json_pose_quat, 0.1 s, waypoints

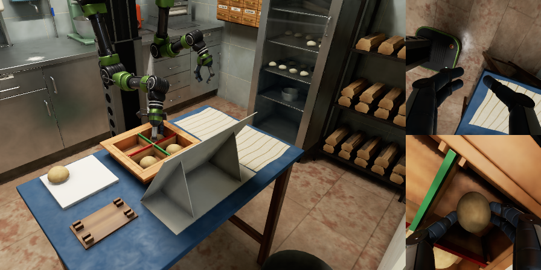R 562 -247 35, -2 3 -100, -66 75 4, 49, tips 0 -33 145, 12 33 146, -12 33 147. L 371 233 129, 0 0 -100, 97 26 0, 32, tips 0 25 146, 12 -24 146, -12 -24 146. Base. Camera 1427 -855 731, -58 61 -54, 70 71 3
{"right": {"position": [0.562, -0.247, 0.035], "rotation": [0.007, 0.353, -0.935, -0.016], "gripper": 0.049, "thumb": [0.000, -0.033, 0.145], "index": [0.012, 0.033, 0.146], "middle": [-0.012, 0.033, 0.147]}, "left": {"position": [0.371, 0.233, 0.129], "rotation": [0.000, -0.608, -0.794, 0.002], "gripper": 0.032, "thumb": [0.000, 0.025, 0.146], "index": [0.012, -0.024, 0.146], "middle": [-0.012, -0.024, 0.146]}, "base": [0.000, 0.000, 0.000]}

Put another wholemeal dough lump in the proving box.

{"right": {"position": [0.562, -0.247, 0.055], "gripper": 0.051, "thumb": [0.000, -0.035, 0.145], "index": [0.012, 0.035, 0.146], "middle": [-0.012, 0.035, 0.147]}, "left": {"rotation": [0.001, -0.609, -0.793, -0.001], "index": [0.012, -0.024, 0.147], "middle": [-0.012, -0.024, 0.147]}}
